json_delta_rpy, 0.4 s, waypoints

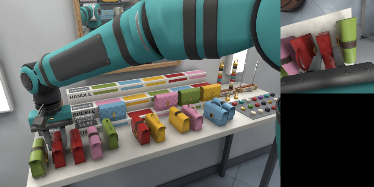R 629 388 54, 0 0 -100, 4 100 0, 30. Base. Camera 77 345 436, 84 -37 -40, -41 -91 -1

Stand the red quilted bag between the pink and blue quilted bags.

{"arm": {"position": {"x": 0.9, "y": -0.7, "z": 41.8}, "grip": 0.18}, "base": {"forward": -0.1, "left": 0.0, "turn_left": 0.0}}
